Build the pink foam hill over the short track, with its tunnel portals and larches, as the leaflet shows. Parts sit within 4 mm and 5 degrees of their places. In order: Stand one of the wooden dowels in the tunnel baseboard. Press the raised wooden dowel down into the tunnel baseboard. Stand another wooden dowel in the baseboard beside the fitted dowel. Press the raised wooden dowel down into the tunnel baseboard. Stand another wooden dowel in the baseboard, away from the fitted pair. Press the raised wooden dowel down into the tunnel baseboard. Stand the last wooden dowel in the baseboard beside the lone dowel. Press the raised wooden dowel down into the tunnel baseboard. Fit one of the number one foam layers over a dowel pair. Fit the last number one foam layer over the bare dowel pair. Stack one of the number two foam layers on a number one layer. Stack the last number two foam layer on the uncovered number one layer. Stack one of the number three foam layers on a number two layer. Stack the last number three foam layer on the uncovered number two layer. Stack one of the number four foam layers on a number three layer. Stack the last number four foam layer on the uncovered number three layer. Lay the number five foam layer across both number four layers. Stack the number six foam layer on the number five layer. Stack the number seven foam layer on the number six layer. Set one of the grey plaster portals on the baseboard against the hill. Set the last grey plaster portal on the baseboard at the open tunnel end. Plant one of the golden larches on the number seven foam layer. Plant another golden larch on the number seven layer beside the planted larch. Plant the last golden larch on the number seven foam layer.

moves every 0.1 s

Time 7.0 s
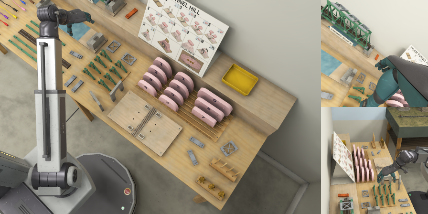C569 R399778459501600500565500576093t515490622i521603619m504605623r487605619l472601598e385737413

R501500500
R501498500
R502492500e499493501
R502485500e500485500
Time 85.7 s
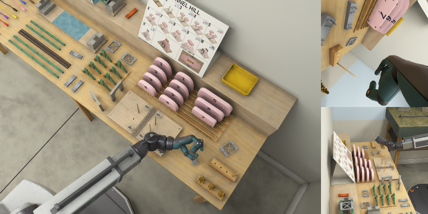C569 R546808309574499433567501574006t518530604i518565605m506536587r491531579l482532570e473797306

R563520475
R561520477500500500500
R558519478
R547515483
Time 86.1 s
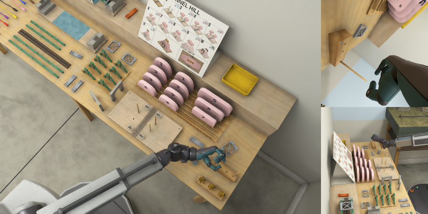C569 R572817299574499432568501574006t518530604i518565605m506536587r491531579l482532570e497804300

R533511488501500500500
R517506495
hold
hold
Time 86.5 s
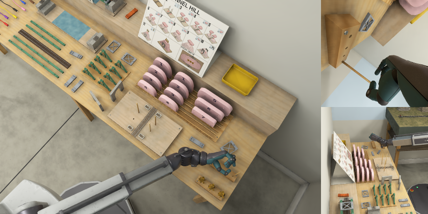C569 R581820296573500432568500573006t518530604i518565605m506536587r491531579l482532570e505807298

R500500500
hold
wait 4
R499500501
hold
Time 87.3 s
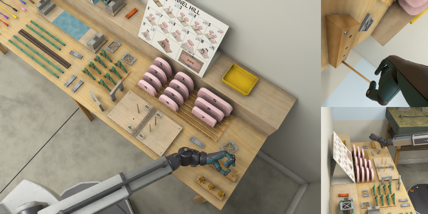C569 R580819296574500432568500574006t518530604i518565605m506536587r491531579l482532570e505807297

hold
hold
R508500495
R514500489499501500500t500503499i500497499m500499499r500500498l501500500
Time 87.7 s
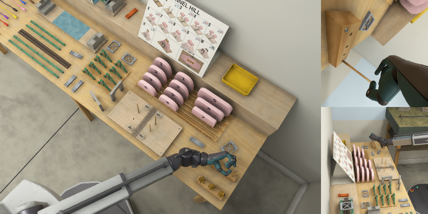C569 R583819294573500432568501573006t518530604i518565605m506536587r491531579l482532570e506807297

R516500487t500501500i500499500m500500501r500500499l500500501
R513500489t500501500i500499500m500501500
R508500493t500503499i501497499m500500498r500499497l500500499
Rt500499500i500499500m500501500r500500499l500500501
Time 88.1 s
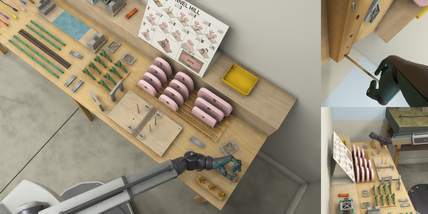C569 R587819290573499432568501573002t518533603i519563604m506536586r491531578l482532569e511807293

Rt500502500i500497499m500499499r500500499l501500500
Rt500500501i500501501m500500501r500500501l500501502
Ri500499500m500500501
Rt500503501i501496500
Rt500504500
Rt500505500i501495499l501500500
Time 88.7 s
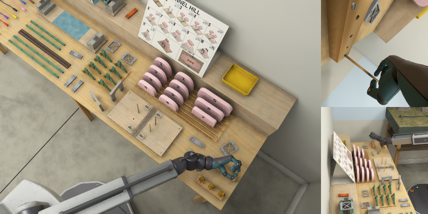C569 R587819290573499432568501573000t518535604i519559604m506536587r491531579l481533571e511807293

Ri500495499
Ri500495499
Rt499502500i500496499
Rt500502500r500500499
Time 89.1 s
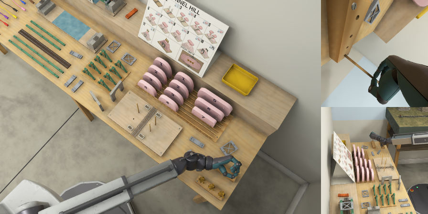C569 R587819290573499432568501573000t518539604i520554603m506536587r491531579l482532570e511807293

hold
Rt500501498i500497498m500500499r500500498
Rt500503497i501495497m500498496r500499496l501499497
Rt500504496i501494496l502499496
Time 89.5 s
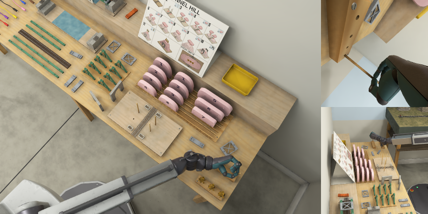C569 R587819290573499432568501573000t517539604i520553602m506536585r491531578l482532570e511807293

Rt501506497m500498496r500499496
Rm500498496r500499496l502500496
Rm500498496r500499496l501499496
Rt501506496m500499496r500499496l501499496
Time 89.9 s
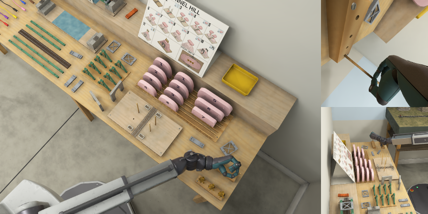C569 R587819290573499432568501573000t518540604i520551601m507533580r491530573l483531564e511807293

Rm500499496r500499496l501499496
Rm500499496r500499496l501500496
Rm500499496r500499496
Rm500499496r500499496l500500498
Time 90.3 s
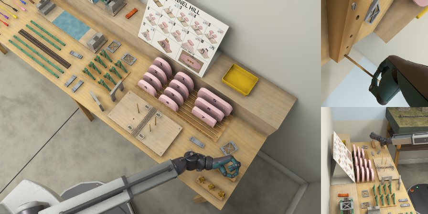C569 R587819290573499432568501573000t518540603i520551601m507532576r491529569l484530559e511807293

Rm500500496r500500496l500501498
Rt500504498i500498499m500500498l500501500
Rt500499500i499503501m500501503r500501503l500501504
Rt500494501i499510503m500503511r500501506l500501511
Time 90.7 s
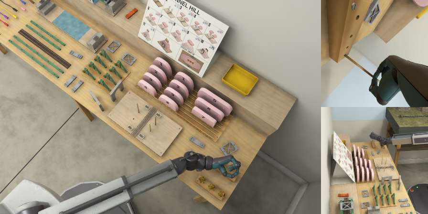C569 R587819290573499432568501573000t517540603i520552602m507532574r492529569l483531559e511807293

Rt500492502i498512503m500502509l499500508
Rt500493502i498511503r500501503
Rt500496500m500501503r500501503l499500502
Rt500499499i500502500m500501503r500501503l500501502
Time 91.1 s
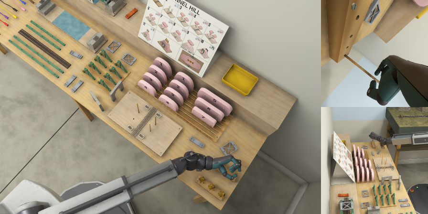C569 R587819290573499432568501573002t518532604i518564605m507534583r492530575l482531566e511807293

Rr500501503l500501502
R501500500m499501503r500501503l500501505
R503500500l500501504
R504500499m500501502
R504501499500499501500m500501501
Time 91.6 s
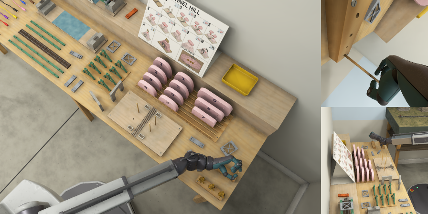C569 R588819290573499432568501573003t518532604i518564604m506536586r492531579l482532570e512807293

hold
R502500500
hold
hold
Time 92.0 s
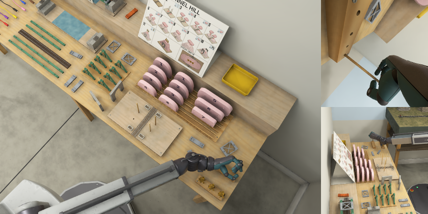C569 R589820290574500432568502574003t518532604i518564604m506536587r492531579l482533570e512807293

hold
Rt500503500i500498500
Rt500505500i500496500
hold
Ri500496499
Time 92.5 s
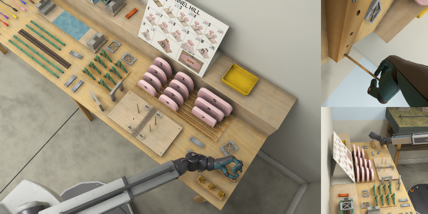C569 R589819290574500432568502574000t518537604i519561604m506536587r492531579l482533570e512807293

Ri501496499
Rt500501500i501496499
Rt500502500i501496499
Rt500503500i500496499
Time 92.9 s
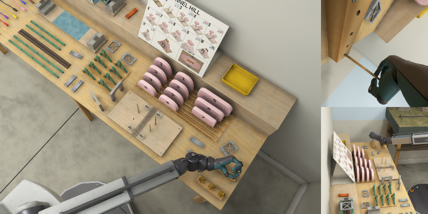C569 R589820290574500432568502574000t518539604i520556603m506536587r492531579l482533570e512807293

Rt500503500
Rt500503500i499500500
Rt500500499i500499499m500500499r500500499
Rt501502497i501496498m500499496r500499496l501499497
Rt501503497i501494497m500498496
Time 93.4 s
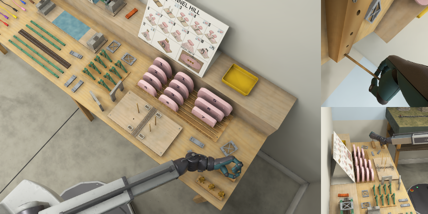C569 R589820290574500432568502574000t518540604i520555603m506536585r492531578l482532570e512807293

Ri501495497m500498496r500499496l502499496
Rt500505497i501495497m500498496r500499496l502499496
Rm500498496r500499496
Rm500499496r500499496l501499496
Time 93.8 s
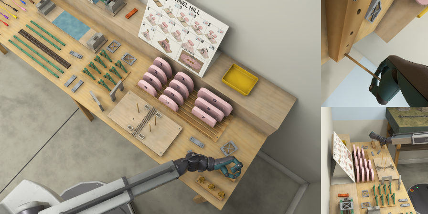C569 R589819290573500432568502573000t518541603i520552602m506533580r492530573l483531564e513807293

Rm500499496r500499496l501499496
Rm500499496r500499496
Rt500502499i500498499m500499499r500500499l500500499
Rt500501500i500499500m500500502r500501502l500501502
Rt500499500i500501500l500500502
Rm500501502l500500502
Rt500498500i500501500l500500501
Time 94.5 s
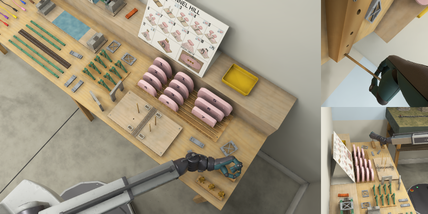C569 R589820290574500432568502574000t517540603i520554603m507533579r492530572l483530563e513807293

R499500501i500501500
Rt500495500i499504500
Rt499491500i498510501m500501503r500500503l500500503
Rt500491500r499501503l499501505
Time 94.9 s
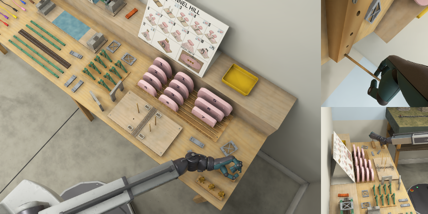C569 R588820290574500432568502574000t517533603i519561604m507534580r492530574l483530564e512807293

Rt500496500i499505501m500502506r499501503
R500500501t501501501m500501503r499501503l499502504
R498500503500500499500t500503500i500499500m500501503l500501502
R496500504i500499500m500501503l500501502
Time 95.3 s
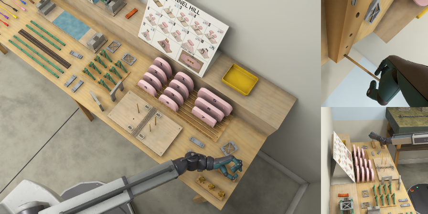C569 R588819290574499432568501574002t517532604i518563604m507535585r491531578l482532568e512807293

R495500504t500501500l500501502
R496500503
hold
hold
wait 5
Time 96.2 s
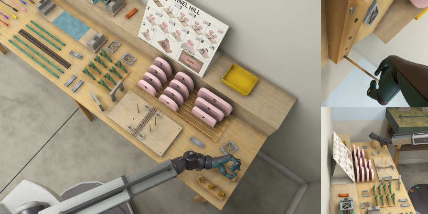C569 R586819291574499432568501574002t517533604i518563604m507536587r491531578l482532570e510807294

R501500500
R502500499
hold
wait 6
Rt500503500i500497500
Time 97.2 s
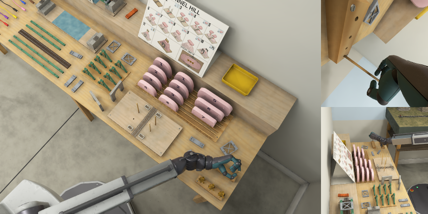C569 R587819291574499432568501574001t517533604i518563604m507536587r491531578l482532570e511807294

Rt500504500i501496499
Rt500504500i501495499
Rt500503500i501495499
Rt500502500i500496499
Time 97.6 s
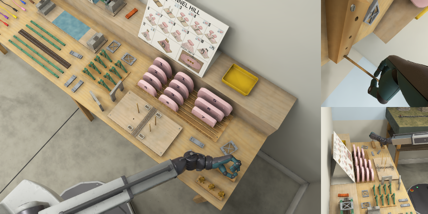C569 R587819291574499432568501574000t517537604i519557603m507536587r491531578l482532570e511807294

Rt500502500i500496499
Rt500502500i500496499
Rt500503500
Rt500503500
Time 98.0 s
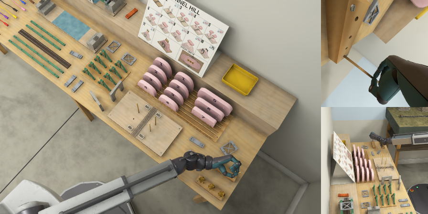C569 R587819291574499432568501574000t517539605i520553603m507536587r491531578l482532570e511807294

Rt500499499
Rt501501497i501497498m500500498r500500498l501500500
Rt501504496i501495497m500498496r501499496l501499497
Rt501505497i501495497m500498496l502499496
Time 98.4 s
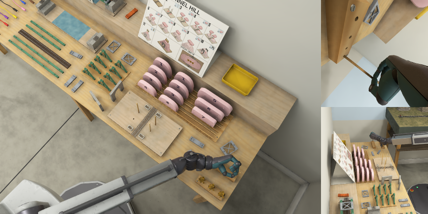C569 R587819291574499432568501574000t518540603i520551601m507535584r492531576l482532568e511807294

Rt500505498l502499499
Rl502499499
Rm500500499l501499499
Rl501499499
Rl501499500
hold
hold
Rl501500501
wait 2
Rt500498501i499506502m500501503r499501503l499502503
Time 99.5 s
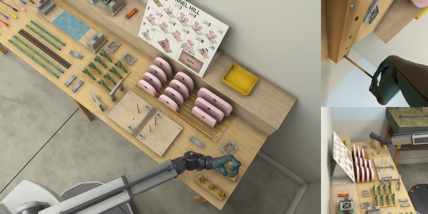C569 R587819291574499432568501574000t517540603i520551601m507534582r492530575l484530566e511807294

Rt500495501i498510503
Rt500493501i498511503
Rm499501502l499501502
Rm499501502
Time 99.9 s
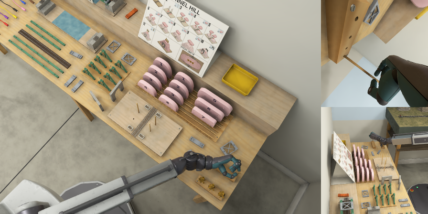C569 R587819291574499432568501574000t517534604i518562605m507535585r491531578l483531569e511807294

Rl499501502
Rm500501501
R502500500
R503500499501501500500
R504501498
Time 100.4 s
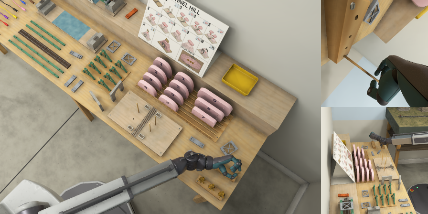C569 R587819291573500432568500573001t518533604i518563605m506536587r491531578l482532570e511807294

hold
hold
hold
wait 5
Rt500504500i501496499
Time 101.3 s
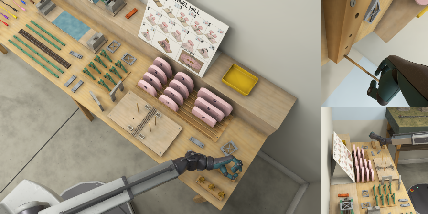C569 R588820290573500432568500573001t518534604i518563605m506536587r491531578l482532570e512807293

Rt500505500i501495499
Ri501495499
Ri500495499
Ri500495499
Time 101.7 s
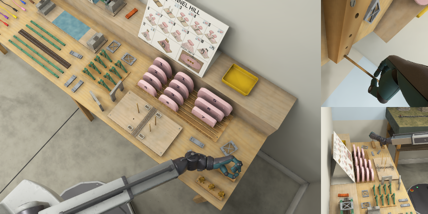C569 R588820290573500432568500573000t518538604i519557604m506536587r491531578l482532570e512807293

Rt500501500i501495499
Rt500502500
Rt500503499i500499499
Rt500501498i500498498m500500499r500500499
Rt501502497i501496497m500499496r500499496l501500498
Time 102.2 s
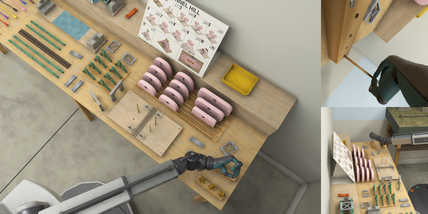C569 R588820290573500432568500573000t517539604i520554603m506536587r491531578l482532570e512807293

Rm500498496l502499496
Rt501505497i501495497m500498496r500499496
Rt500506497m500498496r500499496l502499496
Rm500498496r500499496l501499496
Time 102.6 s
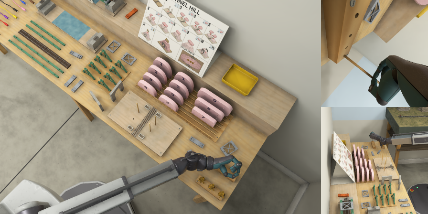C569 R588820290573500432568500573000t518539604i520553602m506534582r491530575l483531566e512807293

Rm500499496r500499496l501499496
Rl501499500
hold
hold
Rl501500502
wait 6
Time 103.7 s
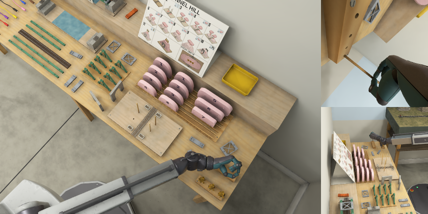C569 R588820290573500432568500573000t518539604i520553602m506533578r492529572l484529563e512807293

R499492501
R498483501
R498475501
R496470502
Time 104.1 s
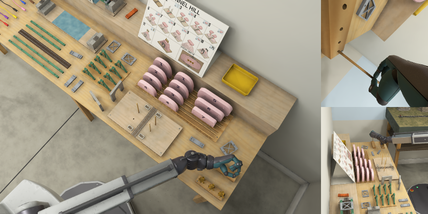C569 R587813290573500432568500573000t518539604i520553602m506533578r492529572l484529563e511802293

R481473507
R464479513500501500500
R449488518500502500500
R442494522499503500500
